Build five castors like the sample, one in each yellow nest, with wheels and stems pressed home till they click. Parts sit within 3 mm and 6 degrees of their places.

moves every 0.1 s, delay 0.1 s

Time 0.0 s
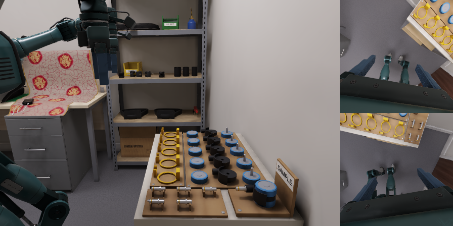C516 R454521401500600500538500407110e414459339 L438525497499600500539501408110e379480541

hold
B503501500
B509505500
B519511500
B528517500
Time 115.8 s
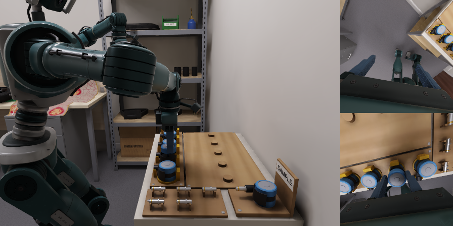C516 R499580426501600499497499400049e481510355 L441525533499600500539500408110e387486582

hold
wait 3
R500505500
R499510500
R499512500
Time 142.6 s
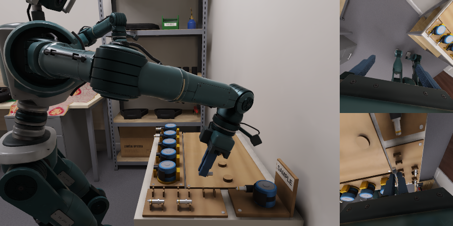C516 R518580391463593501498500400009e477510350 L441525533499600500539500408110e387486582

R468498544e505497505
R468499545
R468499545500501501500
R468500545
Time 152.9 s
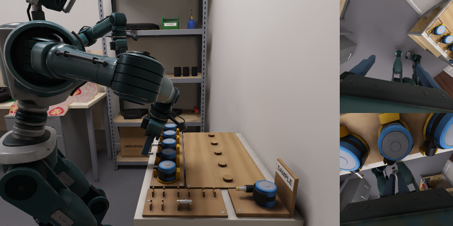C516 R477588432463593500498499400009e484515360 L441525533499600500539500408110e387486582

hold
R500500500
hold
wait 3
R503500500
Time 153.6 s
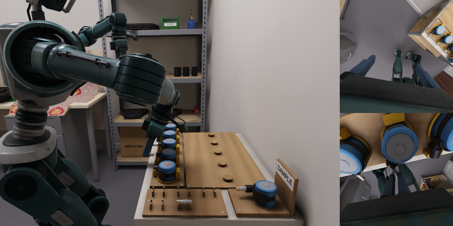C516 R477589433463593500498500400009e484515361 L441525533499600500539500408110e387486582

R506501499
R508501499
R509500500
R508500500
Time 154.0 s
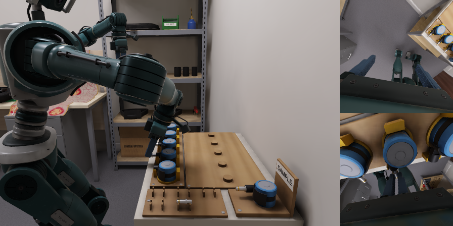C516 R479589432463593500498500400009e484515361 L441525533499600500539500408110e387486582

R507500500
hold
hold
hold
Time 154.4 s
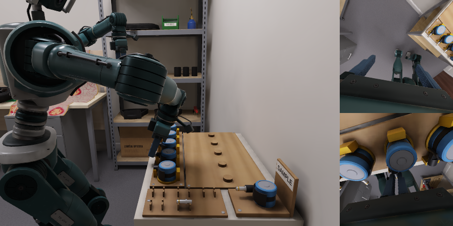C516 R482589432463593500498500400009e485515361 L441525533499600500539500408110e387486582

R506500500
R511500501
R513500501500500499500
R517501500
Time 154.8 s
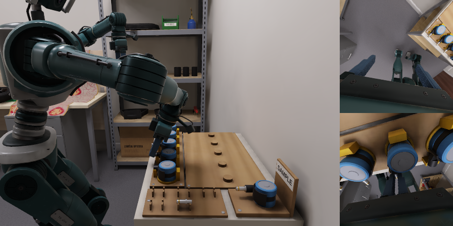C516 R482589432461592500498499400009e485516362 L440525533499600500539500408110e387486582

R517501500
R514501500
R508501499e500494498
R500501499
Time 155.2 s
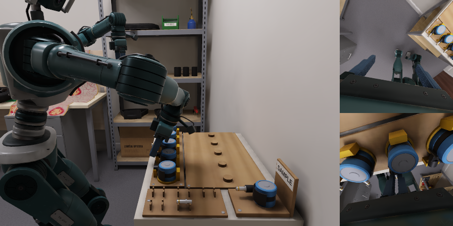C516 R483589432460592500498499400009e485516363 L440525533499600500539500408110e387486582

R496500499
R493500499
R494500500
hold
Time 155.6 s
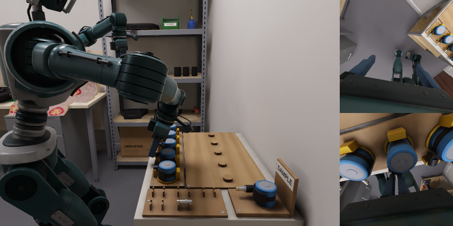C516 R482589432464593500498500400009e485515361 L441525533499600500539500408110e387486582

hold
R499500500
R501500500500500501510
R501500500500500501508
R501500500
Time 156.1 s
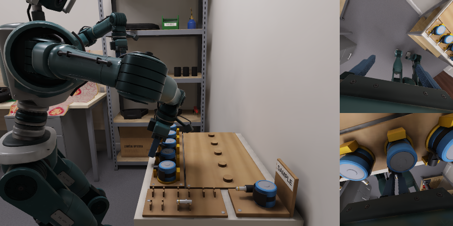C516 R482589432464593500498500400015e485515361 L441525533499600500539500408110e387486582

hold
R500499500
R500493499
R501487497
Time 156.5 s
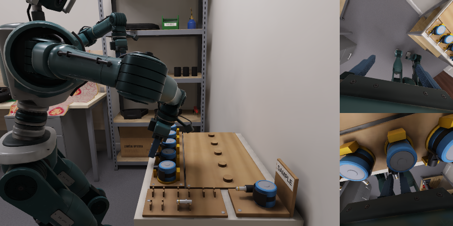C516 R482589432464593500498500400017e485515362 L441525533499600500539500408110e387486582

R506481486500500500503
R512479473
R516486461
R519495454
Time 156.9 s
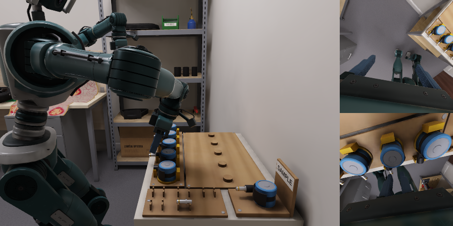C516 R485581424464593500498500400020e479511352 L441525533499600500539500408110e387486582

R520500451
R521501450
R521501450
R520502451
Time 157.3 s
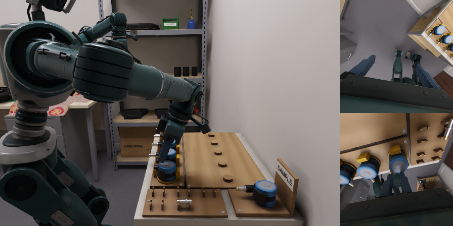C516 R492580405463593501498500400020e471510344 L441525533499600500539500408110e387486582

R520505452
R519509454
R516511460
R513510469
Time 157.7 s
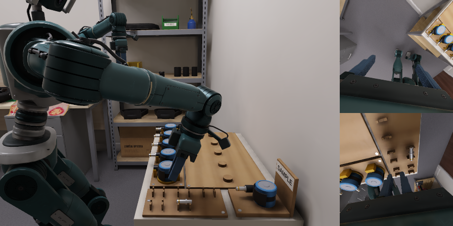C516 R500583384463593501498500400020e463509338 L441525533499600500539500408110e387486582

R509508479
R505505487
R502502494
hold
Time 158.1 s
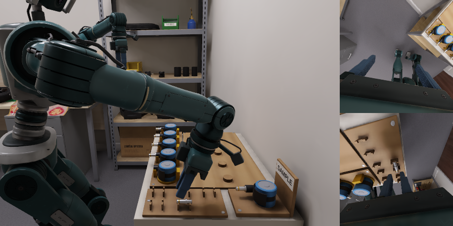C516 R504586373462593501498500400020e462509338 L441525533499600500539500408110e387486582

hold
hold
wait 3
R500506500
R500512501
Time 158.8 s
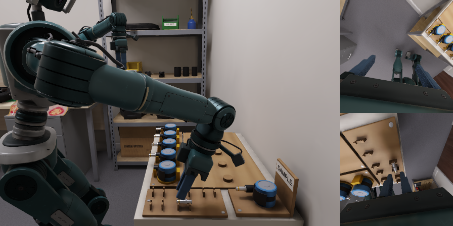C516 R504586373463593501498500400020e462509337 L441525533499600500539500408110e387486582

R500513501
R500511500500500500480
R500507499
R500503500
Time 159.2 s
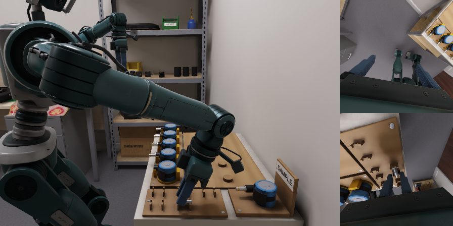C516 R504591373462593501498500400016e463510338 L441525533499600500539500408110e387486582

hold
hold
R500495500
R499487502
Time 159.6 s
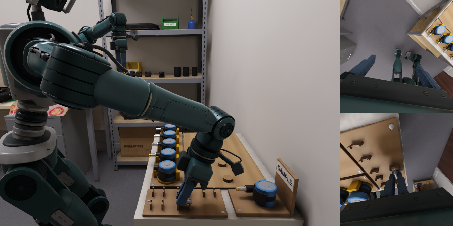C516 R504591373462593501498500400009e464511339 L441525533499600500539500408110e387486582

R492477509
R483473519
R474481529
R468493536500500501500
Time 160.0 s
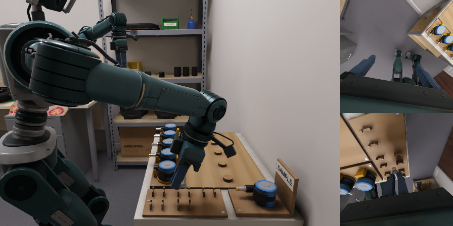C516 R499582379463593500498499400009e461509337 L441525533499600500539500408110e387486582

R465499540
R464501540e507499504
R464503539e511499506
R467506537
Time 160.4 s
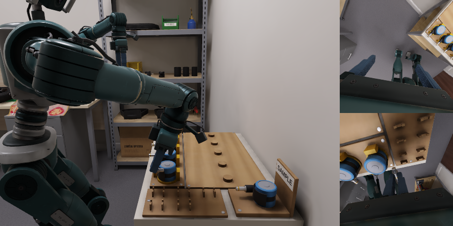C516 R485582396463593500498499400009e461509337 L441525533499600500539500408110e387486582

R476511532
R485515524
R494514515
R499510508
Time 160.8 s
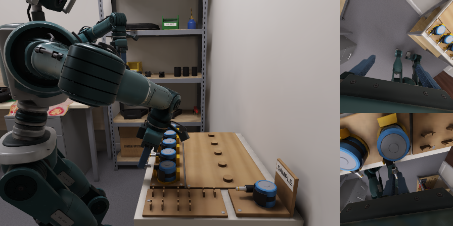C516 R476587409463593500498499400009e468510342 L441525533499600500539500408110e387486582

R501505503
R501502501
hold
hold
hold
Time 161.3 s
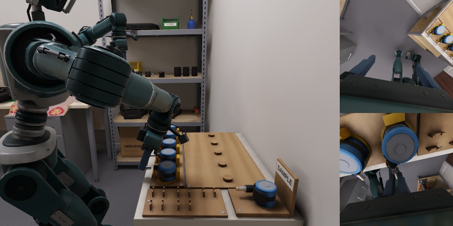C516 R476589410463593500498500400009e470512344 L441525533499600500539500408110e387486582

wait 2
R503500499
R505501499
R508500499
R509500500
R509500500
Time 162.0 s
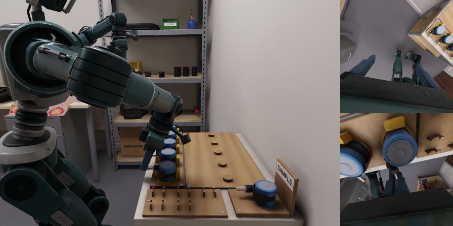C516 R478589410463593500498500400009e471512344 L441525533499600500539500408110e387486582

R507500500
R504500500
hold
R500500500
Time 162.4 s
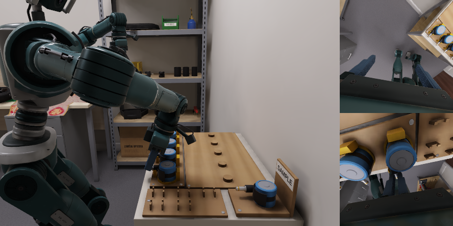C516 R481589410463593500498499400009e472512345 L441525533499600500539500408110e387486582

hold
R501500500
R505500500
R510500501
R514500501
R517500500
